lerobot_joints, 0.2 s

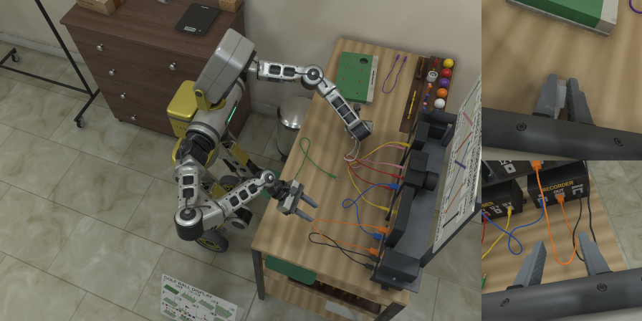R joints 125 63 -124 131 44 -62 -96, 500 -241 1005, 82 -2 -57, -2 -100 0, 45. L joints 87 17 -116 50 -109 103 136, 549 320 837, -15 73 -66, 98 20 1, 15. Torso joints 347. Base. Camera 582 -847 2292, -26 47 -84, 93 37 -7
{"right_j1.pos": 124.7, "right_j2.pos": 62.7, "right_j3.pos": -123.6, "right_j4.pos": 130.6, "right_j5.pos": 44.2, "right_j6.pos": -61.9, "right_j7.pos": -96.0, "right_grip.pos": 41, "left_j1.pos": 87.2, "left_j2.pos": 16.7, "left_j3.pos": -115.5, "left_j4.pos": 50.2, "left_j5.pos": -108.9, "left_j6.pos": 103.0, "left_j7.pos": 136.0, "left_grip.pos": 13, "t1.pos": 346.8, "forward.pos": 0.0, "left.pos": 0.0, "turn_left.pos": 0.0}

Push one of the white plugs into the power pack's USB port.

{"right_j1.pos": 124.7, "right_j2.pos": 62.7, "right_j3.pos": -123.6, "right_j4.pos": 130.6, "right_j5.pos": 44.2, "right_j6.pos": -62.0, "right_j7.pos": -96.0, "right_grip.pos": 41, "left_j1.pos": 87.9, "left_j2.pos": 18.9, "left_j3.pos": -115.4, "left_j4.pos": 55.6, "left_j5.pos": -108.7, "left_j6.pos": 104.0, "left_j7.pos": 138.9, "left_grip.pos": 27, "t1.pos": 346.8, "forward.pos": 0.0, "left.pos": 0.0, "turn_left.pos": 0.0}
